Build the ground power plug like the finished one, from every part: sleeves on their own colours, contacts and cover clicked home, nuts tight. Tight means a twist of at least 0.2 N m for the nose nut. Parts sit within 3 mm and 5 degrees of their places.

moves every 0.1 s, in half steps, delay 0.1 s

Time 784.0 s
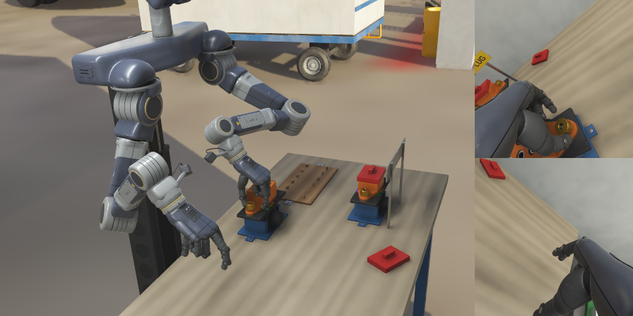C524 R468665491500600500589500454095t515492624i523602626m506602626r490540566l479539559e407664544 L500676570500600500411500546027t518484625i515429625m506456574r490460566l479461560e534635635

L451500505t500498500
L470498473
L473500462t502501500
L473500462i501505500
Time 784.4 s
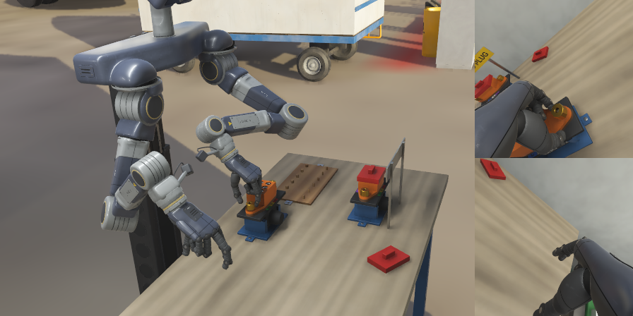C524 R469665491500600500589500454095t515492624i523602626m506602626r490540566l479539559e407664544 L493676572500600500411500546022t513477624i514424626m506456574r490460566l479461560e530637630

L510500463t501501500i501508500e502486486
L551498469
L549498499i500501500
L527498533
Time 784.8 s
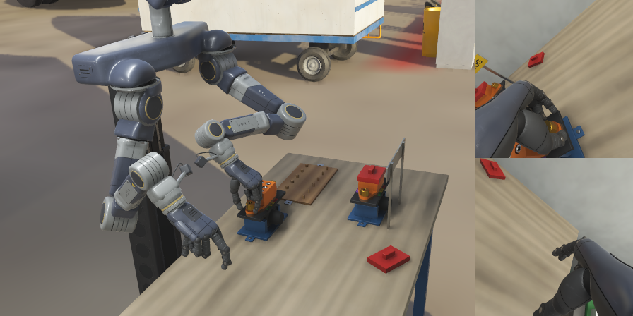C524 R468665490500600500589500454095t515492624i523602626m506602626r490540566l479539559e407664544 L495676563500600500411500546020t515478624i515429626m506456574r490460566l479461560e530634627

L521500543i500499500
L523500544t493497500
L492500545t491492499e505504518
L452500539t495491499e485510485
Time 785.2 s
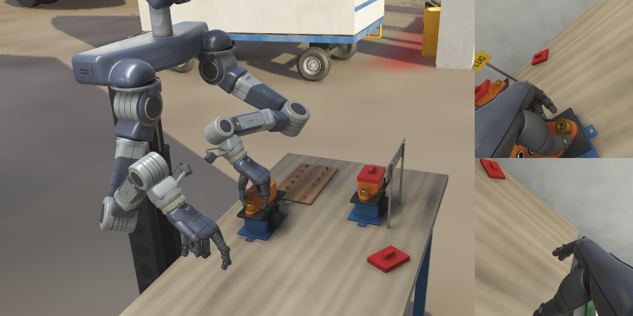C524 R468665491500600500589500454095t515492624i523602626m506602626r490540566l479539559e407664544 L500676570500600500411500546027t517484625i515429626m506456574r490460566l479461560e533636636

L451500505t500498500e478508466
L470500473
L473500462t502501500
L474500464i501505499
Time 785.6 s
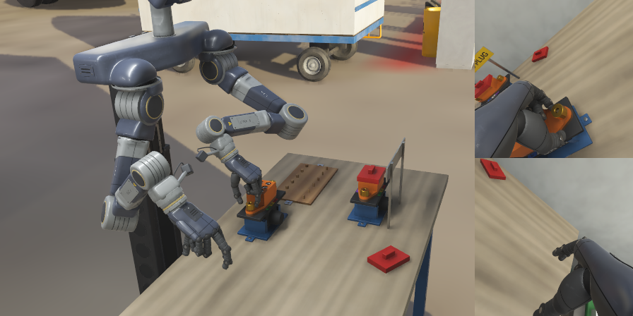C524 R469665491500600500589500454095t515492624i523602626m506602626r490540566l479539559e407664544 L493676572500600500411500546022t514477625i514424626m506456574r490460566l479461560e530637630

L511500465i501508499
L551498469e523482513
L547498500i500501500
L526498532i500499500
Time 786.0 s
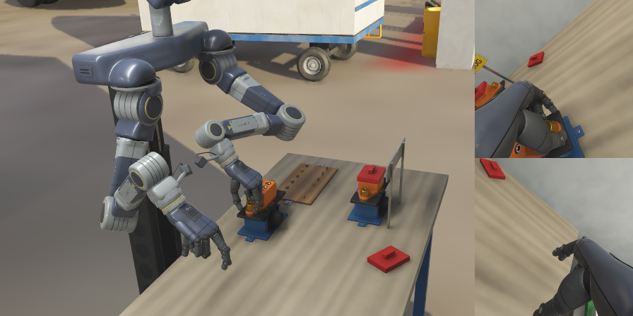C524 R468665491500600500589500454095t515492624i523602626m506602626r490540566l479539559e407664544 L495676563500600500411500546019t515477624i515430625m506456574r490460566l479461560e529635627

L521500543
L523500544t492498500
L492500545t490493499e505504518
L452500539t494491499e485512485
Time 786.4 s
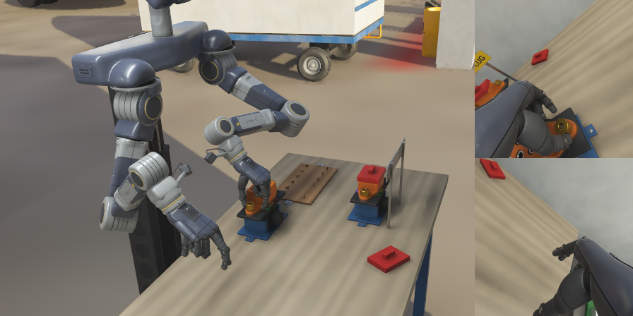C524 R468665491500600500589500454095t515492624i523602626m506602626r490540566l479539559e407664544 L500676570500600500411500546027t518484625i515429625m506456574r490460566l479461560e533636636

L451500505t500498499
L470500473t502500500
L473500462500502500500
L474500464i501505500
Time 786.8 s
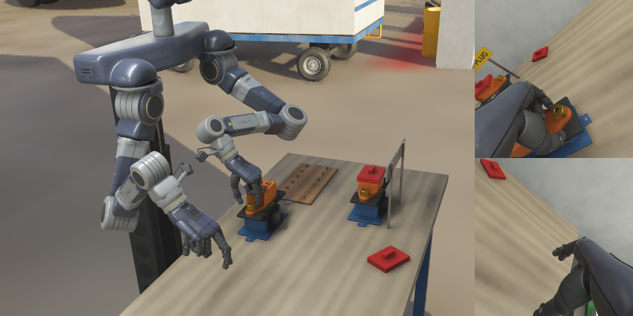C524 R469665491500600500589500454095t515492624i523602626m506602626r490540566l479539559e407664544 L493676573500600500411500546021t513477624i514426626m506456574r490460566l479461560e530638631

L511498465i501508499e502486486
L551498469e522480511
L549498499i500501500e525490530
L527500533i500499500e520502537
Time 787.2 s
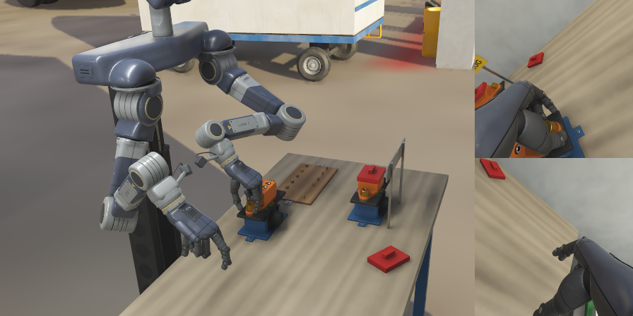C524 R468665490500600500589500454095t515492624i523602626m506602626r490540566l479539559e407664544 L493676564500600500412500547020t515478624i515429625m506456574r490460566l479461560e530635627

L521500543e520504542
L529500541t492498499e519500544
L526500527t490493499
L513500511t494490499
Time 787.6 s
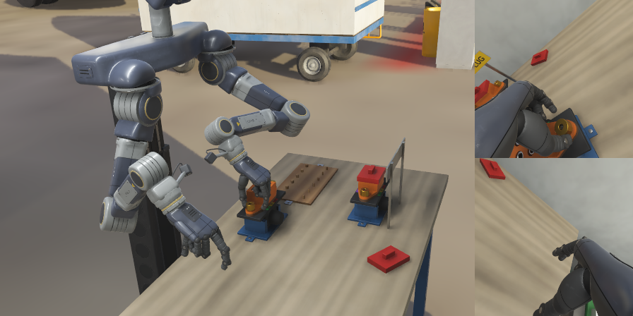C524 R468665491500600500589500454095t515492624i523602626m506602626r490540566l479539559e407664544 L500676570500600500412500547027t518485625i515429625m506456574r490460566l479461560e534636636

Lt500496500
Lt502500500
hold
hold
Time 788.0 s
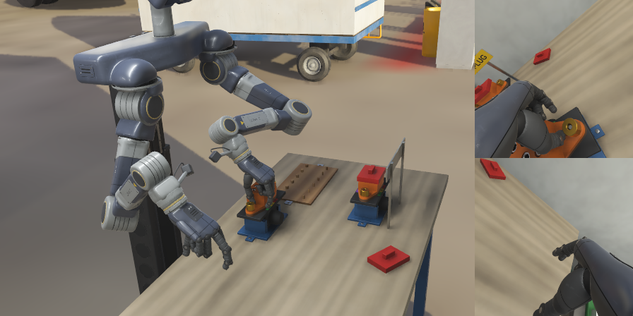C524 R469665491500600500589500454095t515492624i523602626m506602626r490540566l479539559e407664544 L502676571500600500412500547019t514476624i515429625m506456574r490460566l479461560e534635637

hold
hold
hold
hold
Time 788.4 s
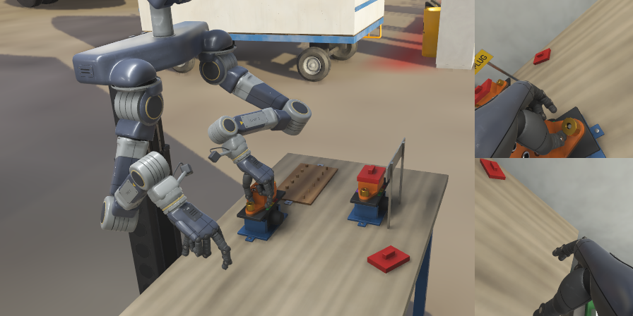C524 R469665491500600500589500454095t515492624i523602626m506602626r490540566l479539559e407664544 L502676571500600500412500547020t514478624i515429625m506456574r490460566l479461560e534635637

hold
L464498521
L436498534
L447500507e477510465
L473500474
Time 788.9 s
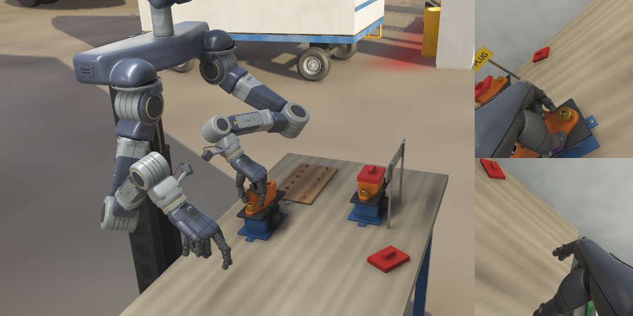C524 R469665491500600500589500454095t515492624i523602626m506602626r490540566l479539559e407664544 L495676574500600500412500547020t514478624i515429625m506456574r490460566l479461560e531638635

L477500460
L474500459i502506500
L507500462i502509500
L549498468e523482513
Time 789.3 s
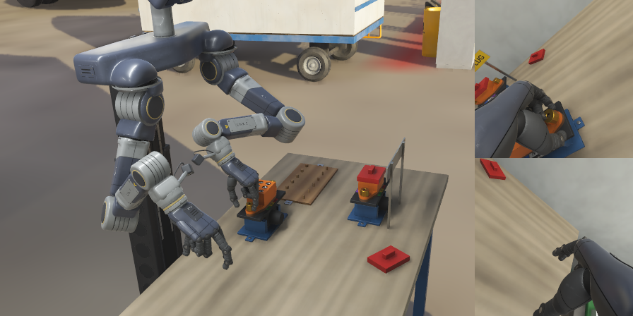C524 R469665491500600500589500454095t515492624i523602626m506602626r490540566l479539559e407664544 L490676567500600500412500547021t514478624i515426625m506456574r490460566l479461560e527638627

L549498499i500501500e527486529
L528500533i499499500e521498536
L523500544
L523500544t493498500
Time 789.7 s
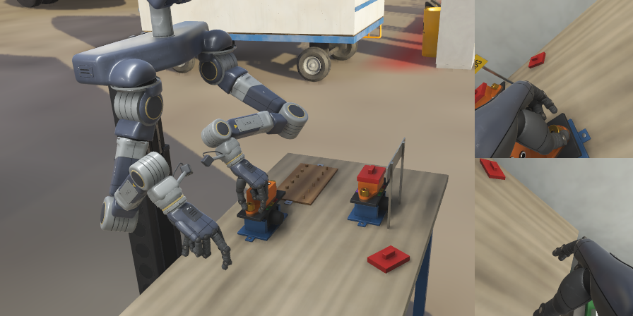C524 R469665491500600500589500454095t515492624i523602626m506602626r490540566l479539559e407664544 L498676566499600500412500547022t521480624i516430625m506456574r490460566l479461560e531636631

L491500543t492493499i500499500
L452500537t496492499
L449500506t500498500
L468502474t502500500e481498460
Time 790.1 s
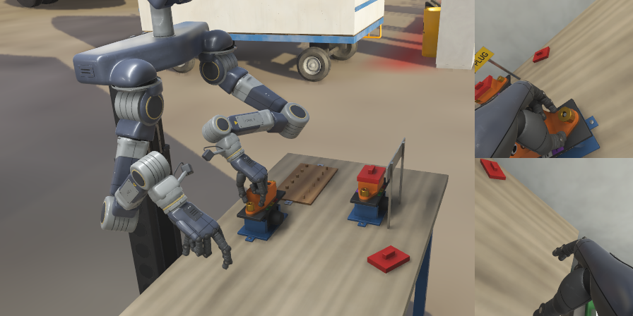C524 R469665491500600500589500454095t515492624i523602626m506602626r490540566l479539559e407664544 L496676574500600499412500547020t513477624i515429626m506456574r490460566l479461560e531638635

L473500462e482492457
L474500464t501501500i501506499
L510500463i501509499
L549498468
